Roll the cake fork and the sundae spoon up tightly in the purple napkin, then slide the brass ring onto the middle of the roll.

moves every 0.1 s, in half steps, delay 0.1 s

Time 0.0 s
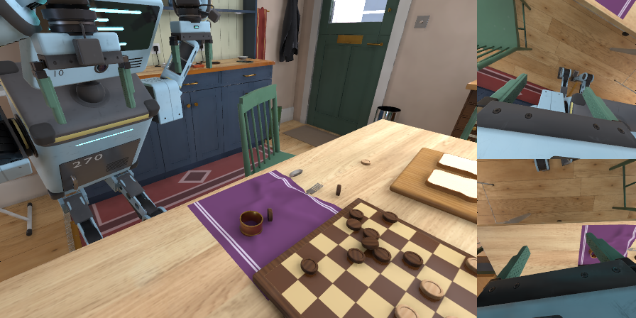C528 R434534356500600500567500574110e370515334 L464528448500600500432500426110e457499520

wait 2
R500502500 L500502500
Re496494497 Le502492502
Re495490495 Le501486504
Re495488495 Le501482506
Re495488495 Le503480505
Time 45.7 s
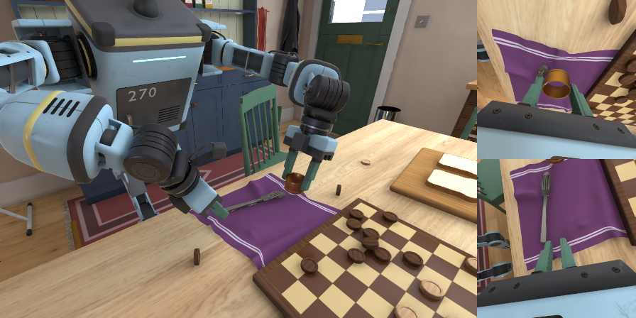C528 R489589353538589526555501416019e395516335 L539583378473594480559500419050e540531463

R520502532483512527500 L590502586
R520504532484512530500e578458527 L590504586
R521504530484512530500e583462534 L588506586
R521504530484510530500e580470539 L576522573
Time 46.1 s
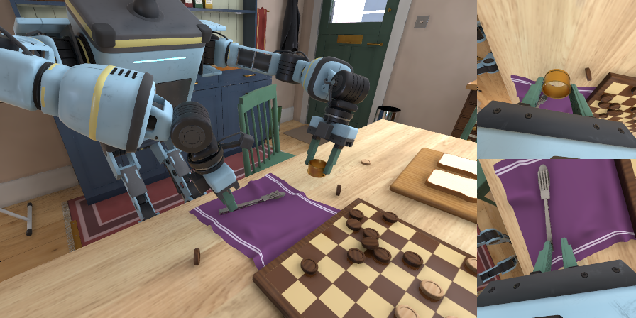C528 R493590358522596514548502412019e411507340 L556584394472594480559500419050e547532478

R521500530483510527503e579472543 L559536556
R517502528485510526500 L531546530
R514504525488510522500 L510538510
R511500516491506515500 L500522498
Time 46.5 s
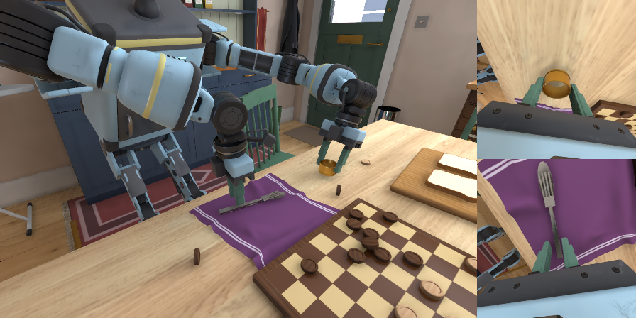C528 R497590364505600502541500409022e426503349 L564592402472594480559500419050e548535483

R506500511494502509500 L498510500
L498504500
R500500502500500502500
hold
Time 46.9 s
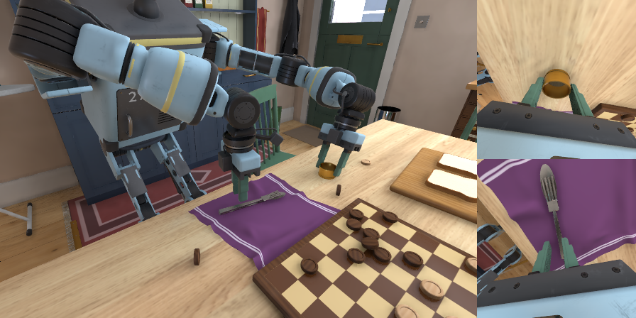C528 R498590366500600500540500408022e430503352 L564593402473594480559499419050e548535483

hold
R505518495500502500500 L500504500500500502516
R508532491
R505532493
R503522496 L500502500502500500500
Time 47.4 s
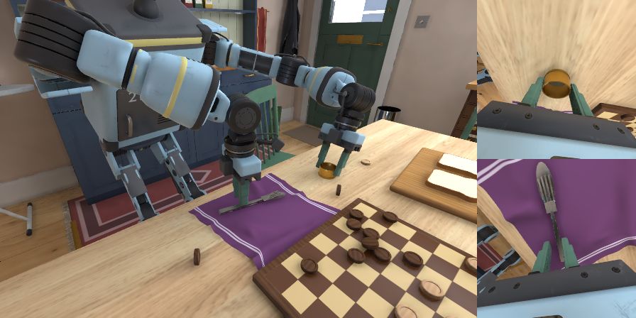C528 R499595364500600500539500408022e431507352 L564593402472594479559499419050e548535483

R502516498 L500492500
R500510500500500500494 L500478502
R500504500 L497456504
L487444506503500496497
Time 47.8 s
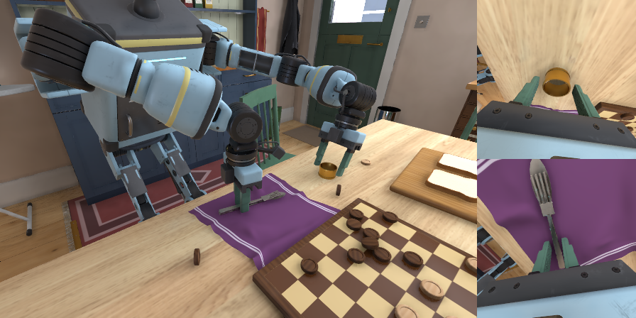C528 R499597364500600500539500408017e432508352 L564590402472594480559500419066e548533484

R500502500500500500494 L455458510508500487500
L426482513516500479500
R500502500500500500496 L416494515517500477500e504478509
R500500500 L424498512514500478497
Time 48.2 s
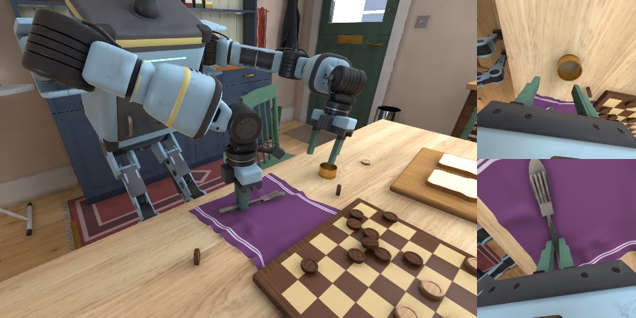C528 R499597364500600500539500408012e432508353 L550583405485598489559500419063e550528487

R500496500 L445500510511500486500
R500492500 L466502506508500491500
R500486500 L485498503
R500486500 L494500501
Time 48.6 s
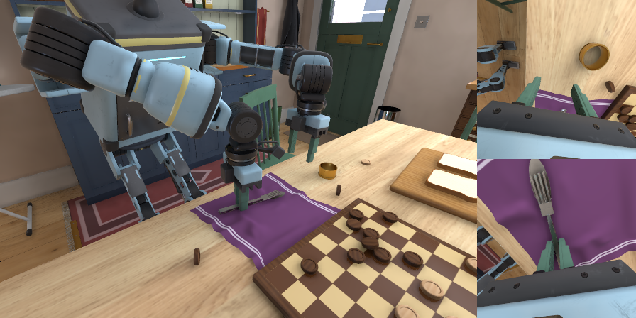C528 R499596364500600500539500408012e431507352 L542583406494600495559499419060e550527486

hold
R500498500
hold
hold
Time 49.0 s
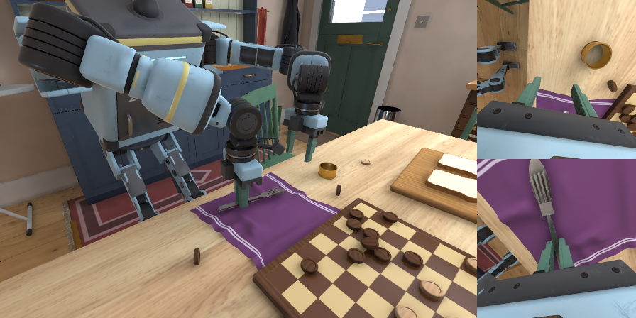C528 R499595364500600500539500408012e431507352 L542583406493600495559500419060e550527486

R505500497500494500500
R510500490500488500500
R517500483500476498500
R521500477500470498500
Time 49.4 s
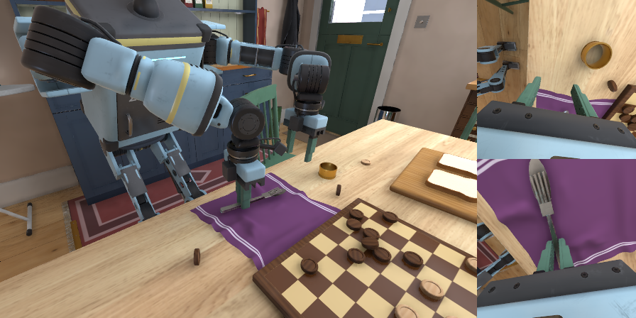C528 R501595362500600500547500412012e432508353 L542583406493600495559500419060e550527486

R518504479500474500500
R510510488500484500500
R505512495
R502510498500498500511
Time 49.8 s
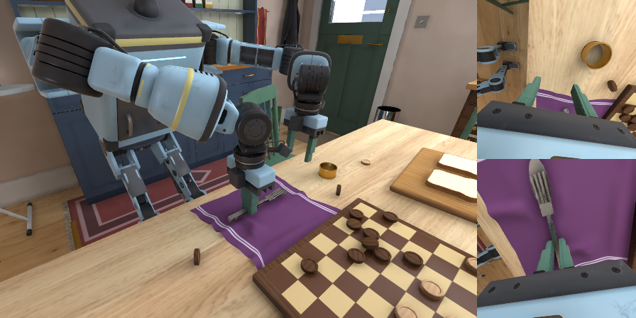C528 R504596359500600500559500419013e433511354 L542583406493600495559500419060e550527486

R500506500
hold
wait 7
R500498500
R500490500
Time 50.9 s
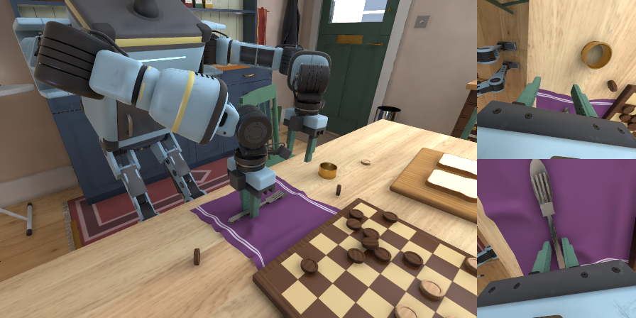C528 R504597359500600500559500419023e433512354 L542583406493600495559500419060e550527486

R502478500500500498497
R509464496499498494500
R522458490500498490494
R546472482500496476495
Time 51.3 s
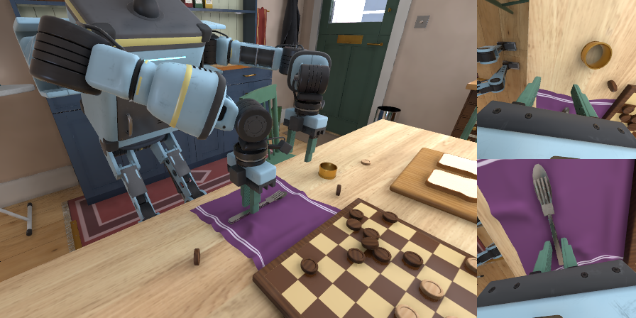C528 R506590358504600500560497420016e432509353 L542583406493600495559500419060e550527486

R566494476499496463494
R575504471498494457500
R577502470498494455497
R577500470500494455500e495530495
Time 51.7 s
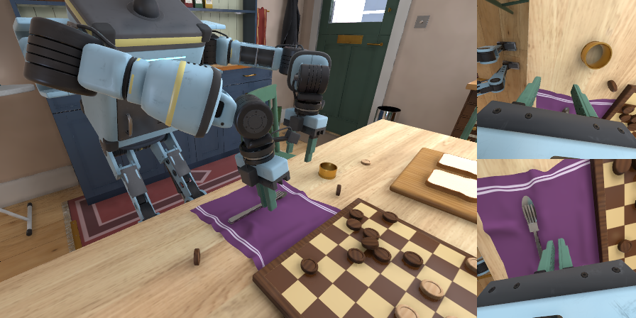C528 R519589353529596499560482422003e430513351 L542583406493600495559500419060e550527486

R575502471500494457497
R563508477499494463500
R544516482499496473500 L500500500
R527518487499498486500
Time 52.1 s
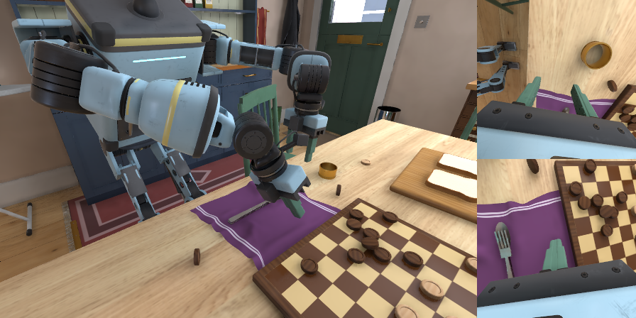C528 R534591347555583501556464425000e431521352 L542583406493600495559500419060e550527486

R511520494
R504516499500500498500
R500510498
R500504498
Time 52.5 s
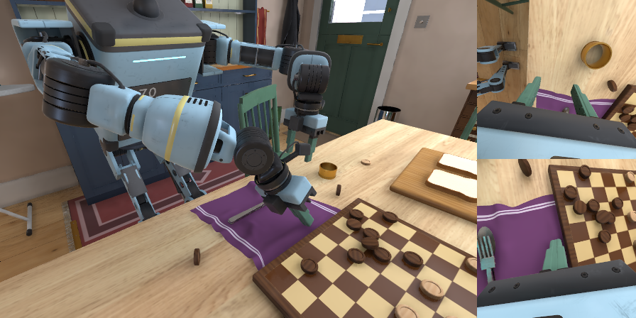C528 R535594346558582501555462425000e432524352 L542582406493600495559500419060e550527486

hold
hold
hold
R503502496
R508502491
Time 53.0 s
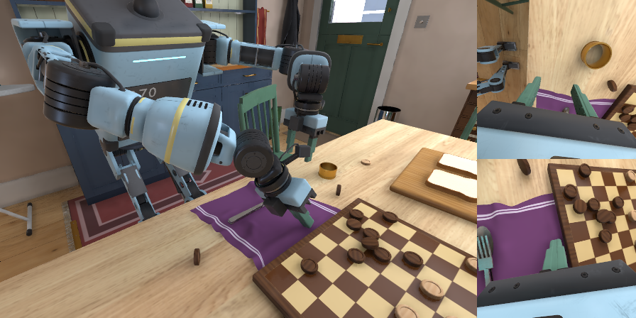C528 R536595346558582501555462425000e432525353 L542582406493600495559500419060e550527486

R511500486
R513498484
R514500482
R514498478
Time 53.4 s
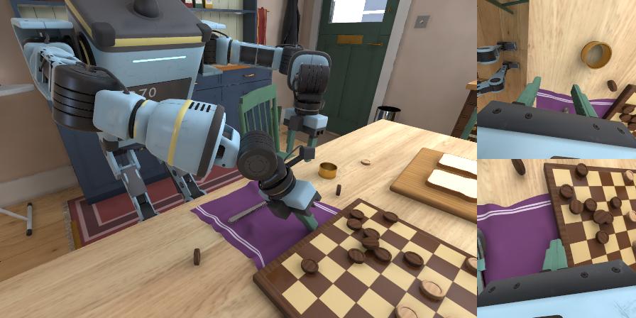C528 R538594343557582501555463425000e434527355 L542582406493600495559500419060e550527486

R512498482
R509498485
hold
hold
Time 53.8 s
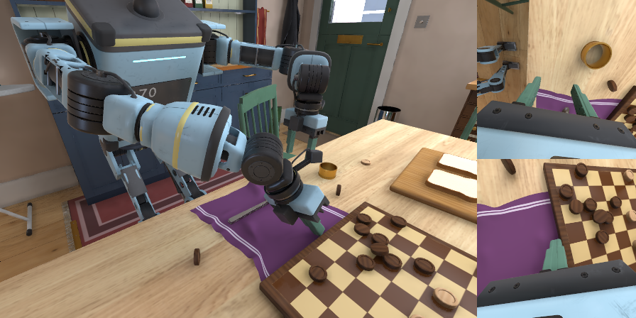C528 R540594340557582501555463425000e437529358 L542582406493600495559500419060e550527486

R500498498
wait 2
R503498494
R506498491
R510500488498502500500
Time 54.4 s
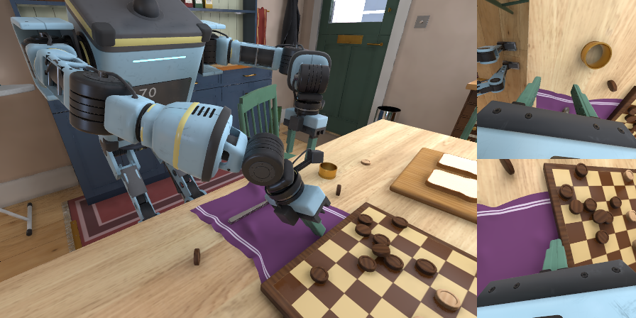C528 R540594339557582501555463425000e437530359 L542582406493600495559500419060e550527486

R515500486496502497500
R517500485496500497500
R515500485
R512500488498500498500
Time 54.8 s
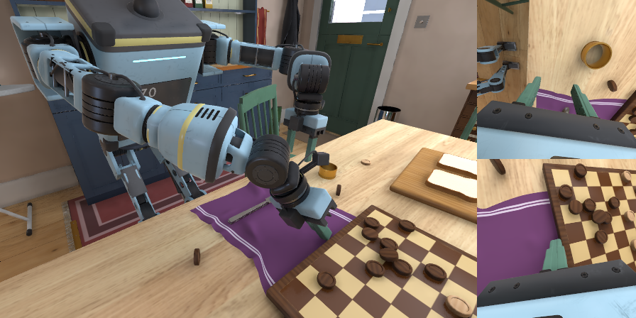C528 R543594337558581500554461426000e442532364 L542582406493600495559500419060e550527486

R508500491
hold
hold
hold
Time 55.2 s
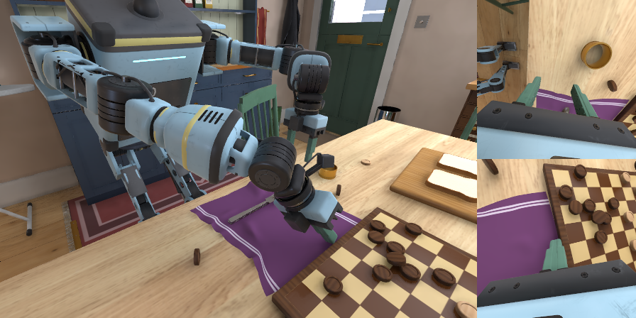C528 R544594335559581499554460426000e443533366 L542582406493600495559500419060e550527486

R500498502498500500500
R495494505
R486478512
R474468518500500500510
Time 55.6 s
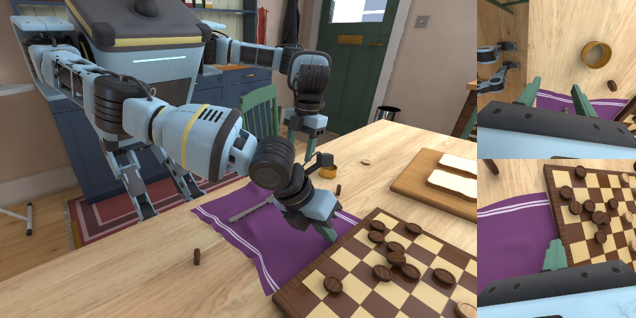C528 R543592337559581498554459426000e440530361 L542583406493600495559500419060e550527486

R456460526501500504508
R437458533500500510500
R418464536501502518514 L498500500
R397484540503504529500e448428464 L493500497502500498500
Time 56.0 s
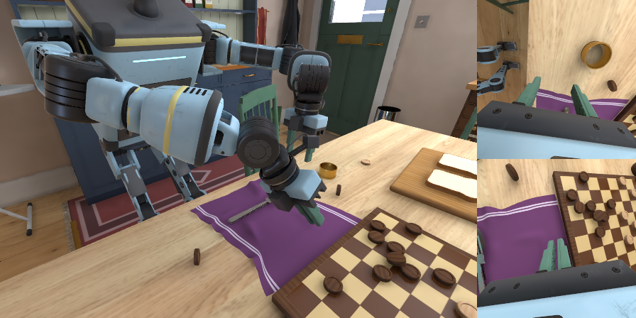C528 R533585342555583498555462426006e428516349 L542583406493600495559500419060e550527486

R382502541504504535526e454436473 L481500490
R377508540503506539500e461442482 L469502482503500496500
R377504538503506539514 L460502476503500494500
R379504538503506539500 L449504470503500494500
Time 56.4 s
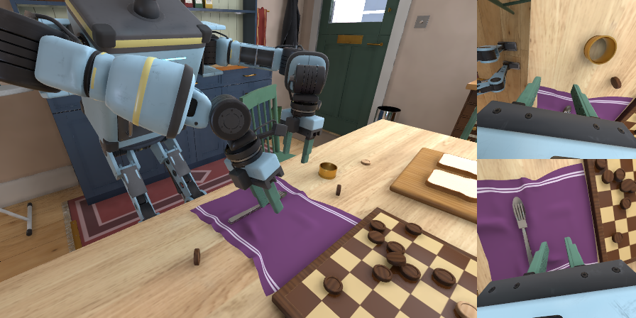C528 R505584351530595498559480422046e418503344 L536582402496600496559500419060e548526481

R381510539503504539510 L444508471505500495500
R394502535503504537500 L451502470503500494500
R411500528502504531504e482474499 L460502476503500494500
R439502519502504521500 L472502485
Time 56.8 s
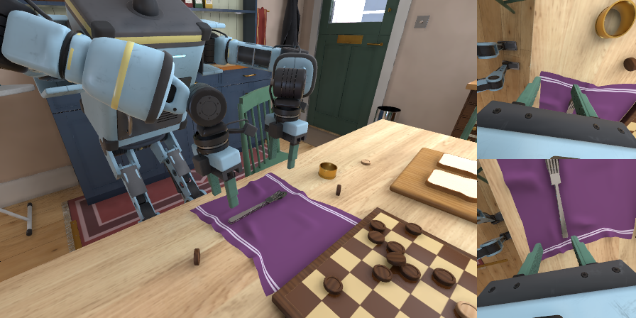C528 R485585358508600499560495420060e412497343 L526584397499600499559500419060e545527472

R467500512502502513500 L485502493
R487498506501500506500 L495498495500500500500
hold
L500500500
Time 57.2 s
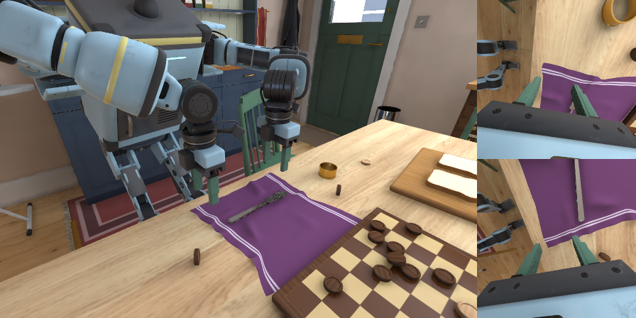C528 R478585360500600500559500419060e412496343 L523584395500600500559500419060e544527470

hold
R500504500 L500504500
R502514500 L500514500
R502530500498500500500 L500528502498500498500
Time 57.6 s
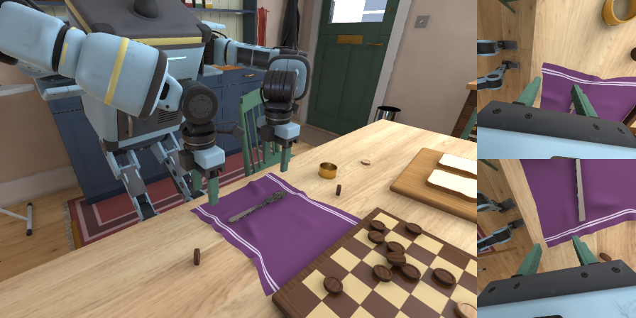C528 R478586360500600500559500419060e412497343 L523585396500600500559500419060e544528470

R502550500496500497500 L498550502496500497500
R502556502 L498558502
R500544502 L500544500
R500526500 L500524498
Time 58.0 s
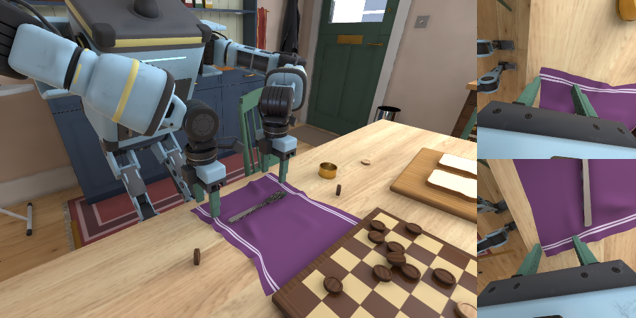C528 R478597361501600498559498419060e415502343 L523595396501600499559498419060e543533470

R500512500 L500514500
R500510500 L500508502
hold
hold
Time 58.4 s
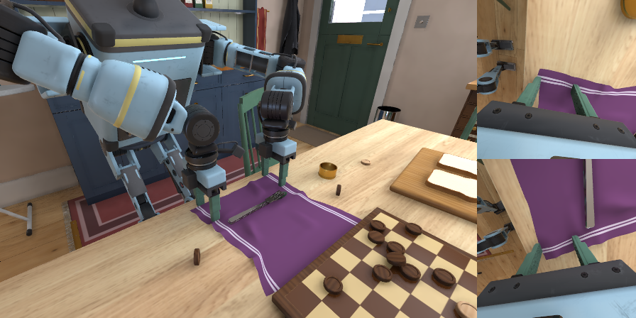C528 R478597360501600499559498419060e415503343 L523596396501600498559498419060e543533470

R500506500 L500506500
R500504500500500498496 L500504500500500498496
R502504498
R503504496498500500496 L502504498498500500496
R503504494 L503504494
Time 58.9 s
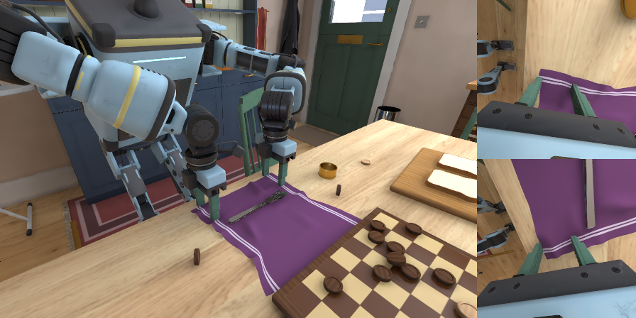C528 R479597360501600499559499419053e415503343 L523596396501600499559498419053e543533470

R503504493498500500496 L505504495500500500496
R505504493 L505504495
R505504493500500498496 L505504493500500498496
R505504493 L505504493
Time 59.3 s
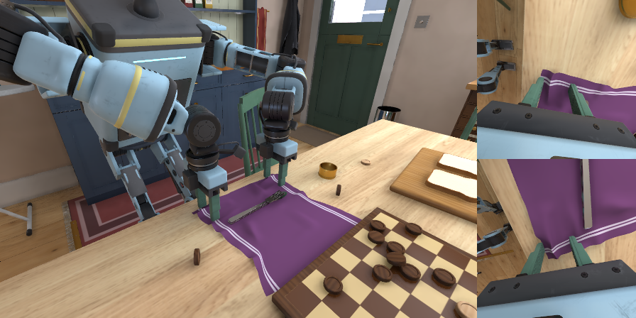C528 R479597359501600499559498419046e415504343 L524596394501600499559498419045e543533469

R506504491500500500496 L505504493500500500496
R506504491 L507504493
R506504491500500500496 L508504491500500500496
R506504491 L508504489
